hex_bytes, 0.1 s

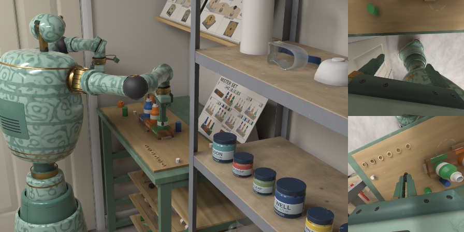R -51 717 1907, -1 100 2, -27 -2 96, 7. L -362 642 2140, 0 100 0, 14 0 -99, 110. Base. Camera 873, 0 35 94, 100 0 0

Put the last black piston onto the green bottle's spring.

7BF912793800800800FF1800800800800800800000800800800
